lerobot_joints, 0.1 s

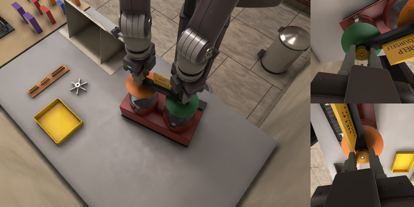R joints -6 29 34 101 0 16 -68, 402 -152 1086, -1 0 -100, 96 -28 -1, 30. L joints -28 37 32 82 0 29 -18, 433 -7 1086, 0 0 -100, -72 -69 0, 30. Torso joints 958. Base. Camera 756 -5 1667, -42 -12 -90, -27 96 0
{"right_j1.pos": -6.2, "right_j2.pos": 29.2, "right_j3.pos": 33.6, "right_j4.pos": 101.0, "right_j5.pos": 0.2, "right_j6.pos": 16.4, "right_j7.pos": -67.6, "right_grip.pos": 32, "left_j1.pos": -27.9, "left_j2.pos": 37.4, "left_j3.pos": 31.7, "left_j4.pos": 82.1, "left_j5.pos": -0.3, "left_j6.pos": 28.6, "left_j7.pos": -18.2, "left_grip.pos": 32, "t1.pos": 957.6, "forward.pos": 0.0, "left.pos": 0.0, "turn_left.pos": 0.0}

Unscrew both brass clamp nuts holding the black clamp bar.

{"right_j1.pos": -6.0, "right_j2.pos": 29.3, "right_j3.pos": 33.6, "right_j4.pos": 100.7, "right_j5.pos": 0.5, "right_j6.pos": 17.1, "right_j7.pos": -94.7, "right_grip.pos": 23, "left_j1.pos": -27.8, "left_j2.pos": 37.4, "left_j3.pos": 31.8, "left_j4.pos": 82.1, "left_j5.pos": -0.4, "left_j6.pos": 28.7, "left_j7.pos": 8.1, "left_grip.pos": 23, "t1.pos": 957.6, "forward.pos": -0.1, "left.pos": 0.0, "turn_left.pos": 0.0}
